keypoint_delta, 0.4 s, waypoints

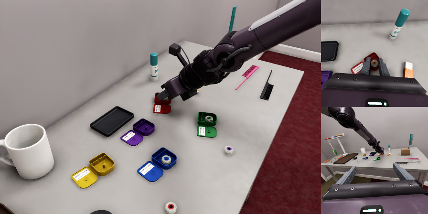R 619 259 466, -97 12 20, 21 12 97, 110. L 20 453 685, -49 72 49, 71 0 71, 24. Camera 477, 1 59 81, 100 -1 0

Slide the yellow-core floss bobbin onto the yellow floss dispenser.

L500501499496500496504500505
